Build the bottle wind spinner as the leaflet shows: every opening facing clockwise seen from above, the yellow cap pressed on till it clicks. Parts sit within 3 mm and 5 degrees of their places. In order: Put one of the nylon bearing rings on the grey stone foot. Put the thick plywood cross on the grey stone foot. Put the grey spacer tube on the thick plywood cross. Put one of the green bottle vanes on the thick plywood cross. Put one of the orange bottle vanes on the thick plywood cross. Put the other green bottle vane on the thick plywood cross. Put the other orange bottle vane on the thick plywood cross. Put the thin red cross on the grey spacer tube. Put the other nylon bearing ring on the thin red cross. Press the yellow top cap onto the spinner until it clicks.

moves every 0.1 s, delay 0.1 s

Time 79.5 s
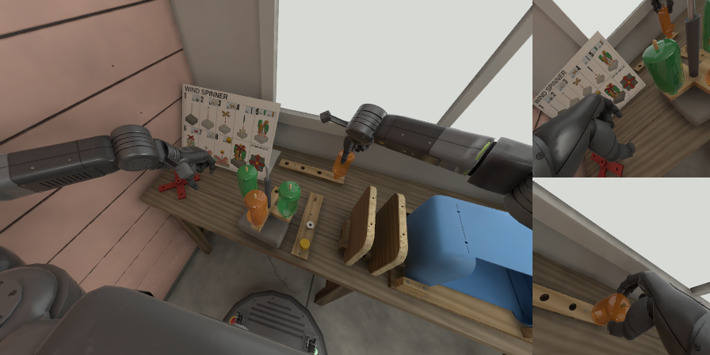C551 R569616371500600501553499585052t515513624i524579625m506580625r490540565l478539559e603553286 L452611341500600500449500414035t515488624i515419625m506456574r490460566l478461559e373553279 E516548

Rt501514498r500500497l501501497
R500494499t501514498i500491499m500491498r500500497l501501497
R500484499r500500497
R500475497500499500500r500500497l500500498
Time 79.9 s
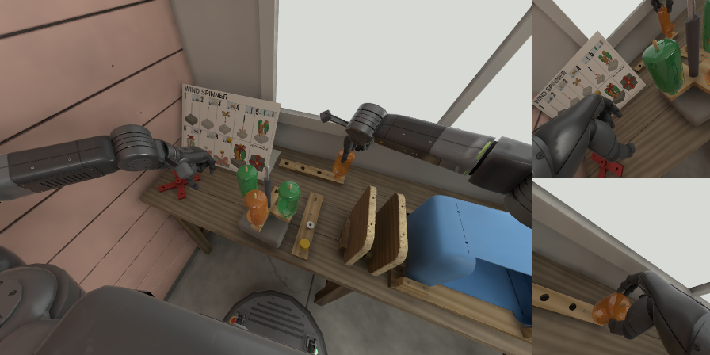C551 R569615371500600501553499585049t515515624i524578625m506579625r490540561l479540555e603553286 L452611341500600500449500414035t515488624i515419625m506456574r490460566l478461559e372553279 E516548

R499471494500497500500
R495473486500493500500t501514498m500493499r500501497l500500498
R490476476500488500500
R482480471500483500500
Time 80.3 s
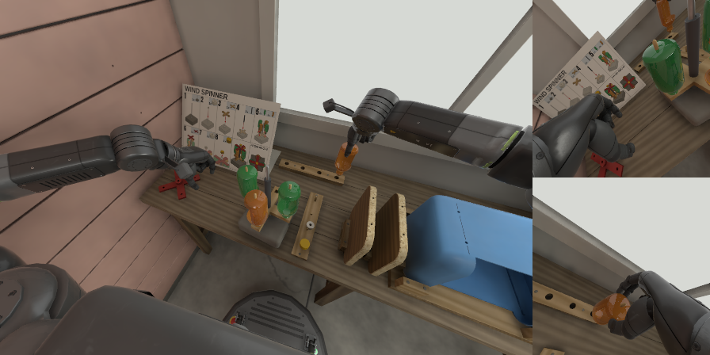C551 R568605368500600501548499588048t515515624i524577625m506578625r490540558l479540553e605548284 L452611341500600500449500414035t515488624i515419625m506456574r490460566l478461559e373553279 E516548

R474483472500481500500i499493499r499501498l500501499
R467486477499480500500
R462488481499480500500
R459488483500480501500r500502499l500501499
